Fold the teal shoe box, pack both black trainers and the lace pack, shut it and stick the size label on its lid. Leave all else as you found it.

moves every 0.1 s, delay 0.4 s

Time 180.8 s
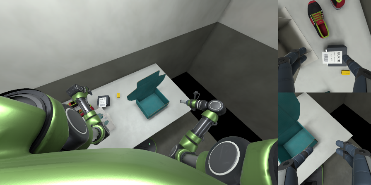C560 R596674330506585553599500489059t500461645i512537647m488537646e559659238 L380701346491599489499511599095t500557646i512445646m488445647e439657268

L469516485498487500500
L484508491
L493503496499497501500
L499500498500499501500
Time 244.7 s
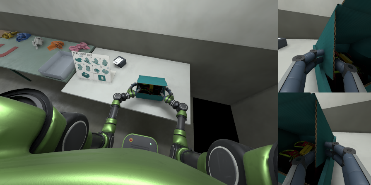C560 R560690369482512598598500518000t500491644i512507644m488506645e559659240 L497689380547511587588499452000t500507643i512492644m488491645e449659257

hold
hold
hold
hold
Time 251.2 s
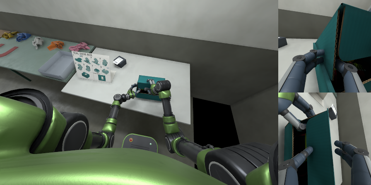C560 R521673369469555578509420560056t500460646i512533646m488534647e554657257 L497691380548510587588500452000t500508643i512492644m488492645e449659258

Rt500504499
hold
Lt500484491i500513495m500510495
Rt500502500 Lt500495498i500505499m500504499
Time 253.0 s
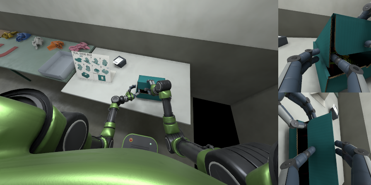C560 R521672367469557576509422562050t500467646i512534646m488534647e554657256 L494689371549513586587500450026t500522645i512480646m488479647e449659250

R500521499496500500500 L455469498485493508500
R500521499496500500500 L459472503486492507500
R500519500 L469479503490493506500
R500515499498500501500 L482488502494496503500
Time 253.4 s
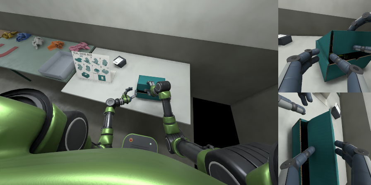C560 R521677367469559574510424565052t500465646i512534646m488534647e554657256 L485683362548520586587500451026t500522646i512479646m488479647e450657239

R500510498t500502499m500497499
R499504494
R499499490t500504499i500498500m500497500
R498495485t500507499i500496499m500494499
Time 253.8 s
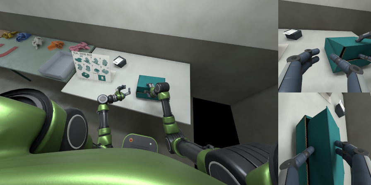C560 R521684366469562572511427568054t500464646i512534646m488535647e554657256 L472675363539536585591500459026t500522646i512479646m488479647e453657238

R497493482
R497493483t500499500i500501500m500496500
R498495487
R499497493t500496501
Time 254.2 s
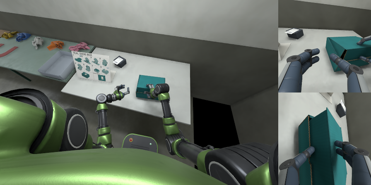C560 R520685364468563571511428568052t500466645i512533646m488537647e554657254 L471675363538538584591500459026t500522646i512479646m488479647e453657239

R500498497m500496500
Rm500496500
Rm500496500
Rm500496500
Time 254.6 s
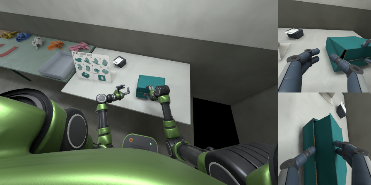C560 R520683359469563571511428568051t500467645i512533646m488536647e555658250 L471674363538538585591500459026t500522646i512479646m488479647e453657239

hold
Rm500496499
L501499499
Rm500495499
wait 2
R500501499
R500503500m500495499
R500509500
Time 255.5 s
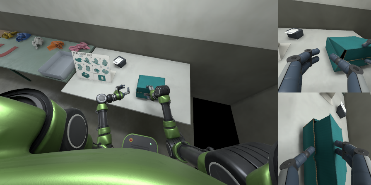C560 R520683359468563571511428568052t500465646i512534646m488535647e555658250 L471674363538538585591500459026t500522646i512479646m488479647e453657239

R500515499m500495499
R500521497m500496500
R500524496
R500526496m500499500
R500525497
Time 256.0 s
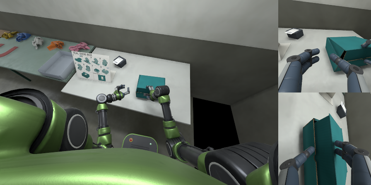C560 R520684360468563571511428568051t500465646i512534646m488533646e555658250 L471674363538538585591500459026t500522646i512479646m488479647e453657239

R500522498m500501501
R500519498
R500515498m500501501
R500510498m500501500
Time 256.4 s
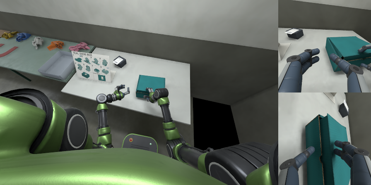C560 R520692359468563571511428568050t500465646i512534646m488531646e555658247 L471674363538538585591500459026t500522646i512479646m488479647e453657239

R501502498
R503493496
R505481494501500500500
R507471492
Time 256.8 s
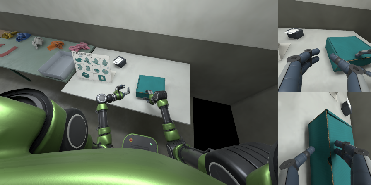C560 R519699358468563571511428568051t500465646i512534646m488532647e556658246 L471674363538538585591500459026t500522646i512479646m488479647e453657239

R508466491502500499500
R509465491502500499500
R508471492m500501500
R506479494501501500500
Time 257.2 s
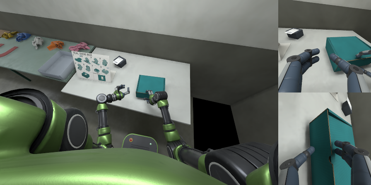C560 R520698357468563571511428568051t500465646i512534646m488533647e556658245 L471674363538538585591500459026t500522646i512479646m488479647e453657239

R503489497 L500500500
R501495498501500500500
R500498499
hold
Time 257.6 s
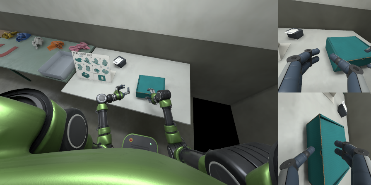C560 R523687355469561573510426567051t500465646i512534646m488533647e556659243 L471674363538538585591500459026t500522646i512479646m488479647e453657239

hold
hold
hold
R500500500
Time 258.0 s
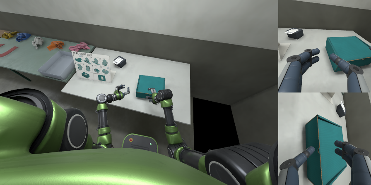C560 R524684354469561573510426566052t500465646i512534646m488534647e557659242 L471675363538538585591500459026t500522646i512479646m488479647e453657239

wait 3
R496495505504500501500t500504500i500496500m500496500 L496499496497499501500t500496500i500504500m500505500
R490490512510500502500t500512500i500488500m500488500 L490499492492499501500t500495500
R480482525519499503500t500512500m500488500 L479499486485497502500t500495500i500504500m500506500
R472478535526498505500t500504499i500497500m500497500 L471499481478496502500t500495500i500504500m500506500
R466481543531498506500t500512496i500491498m500490498 L465500478474496503500t500495500i500504500m500506500
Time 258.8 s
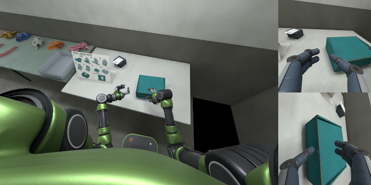C560 R524684354469561573510426566052t500465646i512534646m488534647e557659242 L471675363538538585591500459026t500522646i512479646m488479647e453657239

R464489544532498506500t500503499i500498499m500498499 L465500478473496503500t500495500i500504500m500506500
R470498537527498505500t500511497i500492498m500491498 L470500482477497502500t500495500i500505500m500506500
R478503527520498503500t500497502i500501501m500501501 L478500487483497502500t500495500i500504500m500506500
R488503515512499502500t500502500i500497500m500497500 L488500492t500495500i500505500m500506500
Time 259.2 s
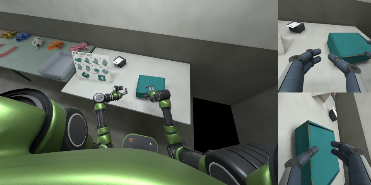C560 R518679362467546582513415552031t500475646i512524646m488524647e556659243 L465675359535550579592495462016t500517646i512483646m488485647e454657240

Rt500495502i500502501m500503501 L495499495496499501500t500495500i500505500
Lt500496500i500505500
Ri500502501 Li500505500
Lt500497498i500502499m500503498
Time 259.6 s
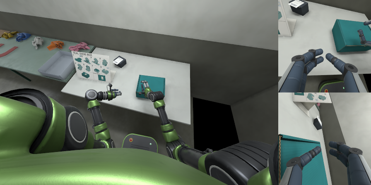C560 R507676375463515591517404523019t500483643i512519645m488518645e555658246 L455676352531571563594488468004t500511646i512488646m488492647e453658245

L501500500t500490495i500506497m500508496
Lt500483491i500511494m500513493 B504503501
Lt500484491i500511494m500513493 B511509502
Lt500491496i500506498m500508497 B520516504
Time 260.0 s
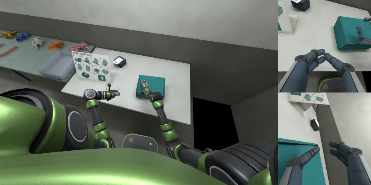C560 R506677377462510592518403518025t500479645i512520646m488521646e555658246 L453675351530574561594487469000t500506646i512493647m488495647e453658246

Lt500499500i500501500m500503499 B529523505
Lt500501501i500499501m500501500 B537529507
Lt500501500i500499500 B543534508
Li500499500m500501499 B548538509
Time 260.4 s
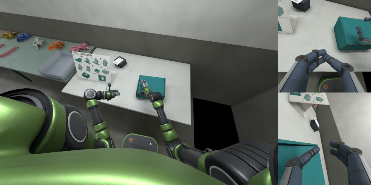C559 R505676378462510592518403518026t500478645i512521647m488521646e554658248 L453675352529574561594488469000t500501643i512496645m488497646e452658248

B552541510
Li500501500 B554543510
Li500501500 B555544511
B555543510
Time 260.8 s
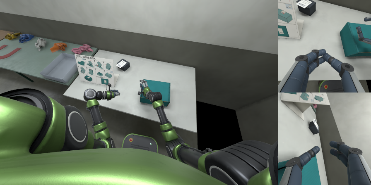C560 R506676378462510592518403518026t500478645i512521647m488521646e554658247 L453675352529574561594488469000t500504645i512495646m488496647e453658247

B553542510
B549539509
B544535509
B538530508
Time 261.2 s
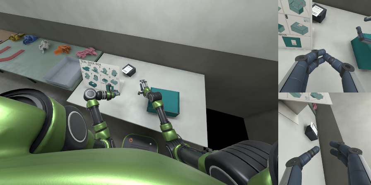C560 R506677377462510592518403518026t500478645i512521647m488521646e554658247 L453676352529574561594487469000t500504644i512494646m488496646e453658246

B531524506
B523518504
B514511503
hold
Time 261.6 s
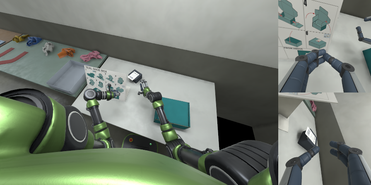C560 R506677377462511592518403518026t500478645i512521647m488521646e555658245 L454676351530574561594487469000t500504644i512495646m488496646e454658245

hold
hold
hold
hold
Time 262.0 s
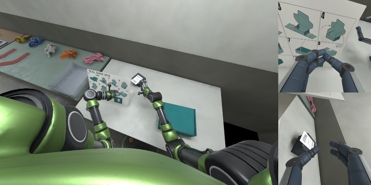C560 R506677376462511592518403518026t500478645i512521647m488521646e555658244 L454676351530574561594487469000t500504644i512495646m488496646e454658244

hold
hold
hold
hold
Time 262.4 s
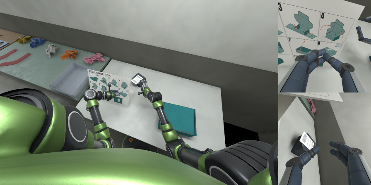C559 R506676378462510592518403518026t500478645i512521647m488521646e554658247 L453675352529574561594488469000t500504644i512495646m488496646e453658247

hold
hold
hold
R500507501
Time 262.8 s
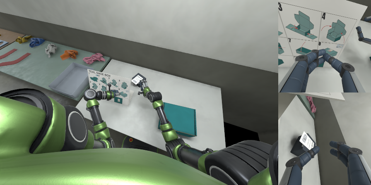C560 R506677377462510592518403518026t500478645i512521647m488521646e555658246 L453676352530574561594487469000t500504644i512495646m488496646e453658246

R499515502500499500500
R498530504500497500500
R497540506500496500500
R496547508500496500500
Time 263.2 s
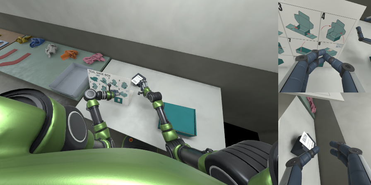C560 R506677377462510592518403518026t500478645i512521647m488521646e555658246 L453676352529574561594487469000t500504644i512495646m488496646e453658246

R494546509
R492540509500498500500
R491533508
R492523507
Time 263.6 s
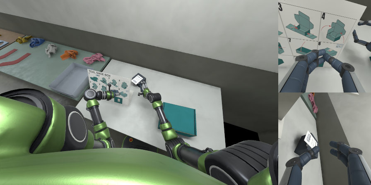C560 R505685379460510591518403519026t500478645i512521647m488521646e554658248 L453676352529574561594487469000t500504644i512495646m488496646e453658246

R494516504
R496508502
hold
hold
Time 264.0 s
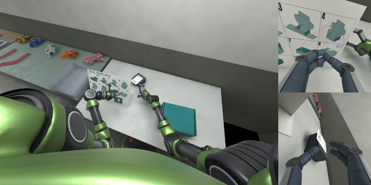C560 R502700382457510590517403519026t500478645i512521647m488521646e552657254 L453676352529574561594487469000t500504644i512495646m488496646e453658246

hold
R498500503
R495500507
R491502513
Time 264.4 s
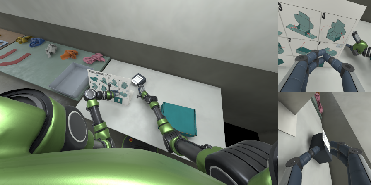C560 R501704384457510590517403519026t500478645i512521647m488521646e551656258 L453676352530574561594487469000t500504644i512495646m488496646e453658246

R487503518
R484504521
R482502522
R482501520
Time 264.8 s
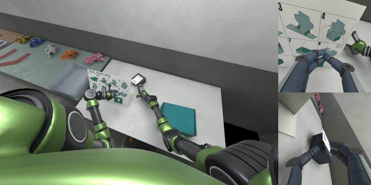C560 R500704385457510590517403519026t500478645i512521647m488521646e551656259 L453676352529574561594487469000t500504644i512495646m488496646e453658246

R483500518
R486500515
R488499513
R491499509
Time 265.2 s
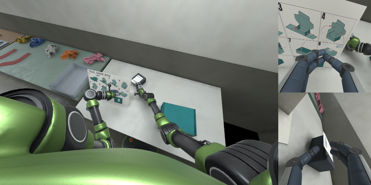C560 R494706392457510590517403519026t500478645i512521647m488521646e547653268 L453676352529574561594487469000t500504644i512495646m488496646e453658246

R494498506
R497499502
hold
hold
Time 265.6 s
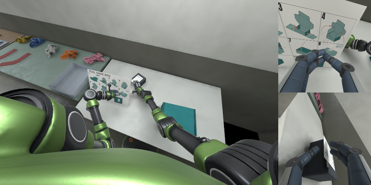C560 R489706398457510590517403519026t500478645i512521647m488521646e543649276 L453676351530574561594487469000t500504644i512495646m488496646e453658246

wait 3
R501499499
hold
hold
Rt500504500i500495500m500496500
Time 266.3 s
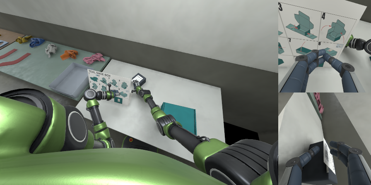C560 R488706399457510590517403519026t500478645i512521647m488521646e542647279 L453676351530574561594487469000t500504644i512495646m488496646e453658246

R501499499
Rt500504500i500495500m500496500
Rt500504500i500495500m500496500
Rt500504500i500495500m500496500
Rt500504500i500495500m500496500
Rt500504500i500495500m500496500
Rt500504500i500495500m500496500
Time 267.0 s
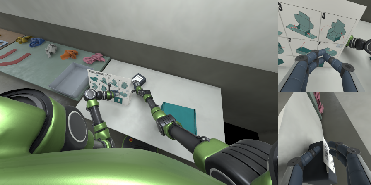C560 R488706399457510590517403519018t500482645i512517647m488518646e542647279 L453676351530574561594487469000t500504644i512495646m488496646e453658246

Rt500504500i500495500m500496500
Rt500504500i500495500m500496500
Rt500504500i500495500m500496500
Rt500504500m500501500
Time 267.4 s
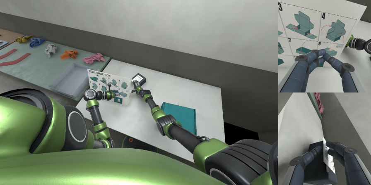C560 R488706399457510590517403519009t500486645i512512647m488514646e542647279 L453676351530574561594487469000t500504644i512495646m488496646e453658246

R501498499t500501500i500499500m500499500
R501495499t500509495i500492496m500491496
R501490500t500518489i500485491m500483492
R502485500t500525484i500480488m500479489
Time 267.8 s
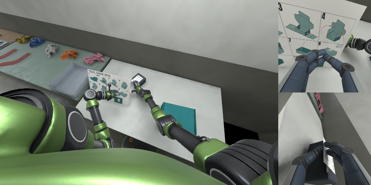C560 R488706399457510590517403519000t500491645i512506647m488510647e542647279 L453676351530574561594487469000t500504644i512495646m488496646e453658246

R503480501t500524485m500483491
R505476502t500522487i500480489
R507473505
R510470507
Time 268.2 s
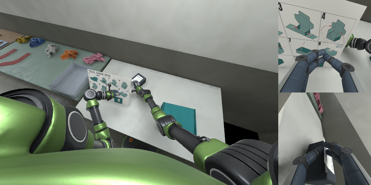C560 R488705399457510590517403519000t500492645i512505646m488508646e542647278 L453676351530574561594487469000t500504644i512495646m488496646e453658246

R514467507m500484493
R518465504
R523465497
R527465489
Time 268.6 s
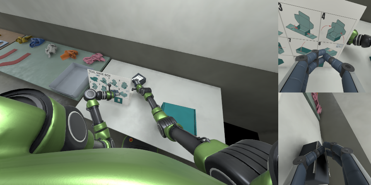C560 R489698400457511590517403519000t500494643i512504646m488507645e544649276 L453676352530574561594487469000t500504644i512495646m488496646e453658246

R530467480500498501500
R531469471500496501500
R530473463500492501500
R527477456499488502500
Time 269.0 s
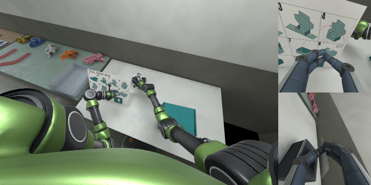C560 R495686402457511590517403520000t500494643i512504646m488506645e546650274 L453676351530574561594487469000t500504644i512495646m488496646e453658246

R524481451498483502500
R521483447497480502500
R520484446497478502500
R518486446497478502500
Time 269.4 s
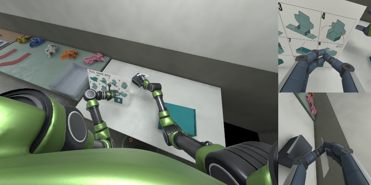C560 R505676394454511588517404521000t500494643i512504646m488506645e552654264 L453676351530574561594487469000t500504644i512495646m488496646e453658246

R516488453497481502500
R511491464498485502500
R507494477498490501500
hold
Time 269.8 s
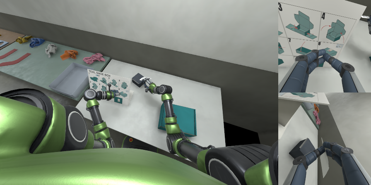C560 R512670377436513576513405527000t500494643i512504646m488506645e556657254 L453676352530574561594487469000t500504644i512495646m488496646e453658246

hold
R500499499500499500500
Rt500521488i500479488m500484492
hold
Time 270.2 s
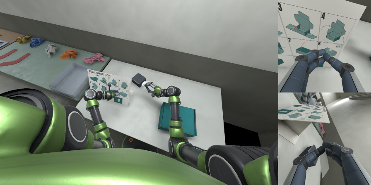C560 R516666363423514562509406532000t500494643i512504646m488506645e558658249 L453676352530574561594487469000t500504644i512495646m488496646e453658246

B499498500
B495492500
B490483500
B484474500
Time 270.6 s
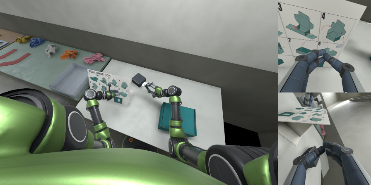C560 R517666362421514560509406533000t500494643i512504646m488506645e558658249 L453676352529574561594487469000t500504644i512495646m488496646e453658246

B479466500
R504499496 B474458500
B471452499
B468447499
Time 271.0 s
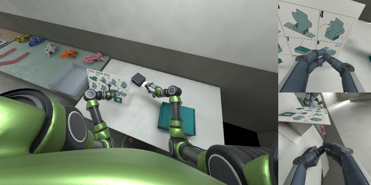C560 R517666361421514560508406533000t500494643i512504646m488506645e560658248 L454676351530574561594487469000t500504644i512495646m488496646e455658245

B466443500
B464440500
B463439500
B463439499
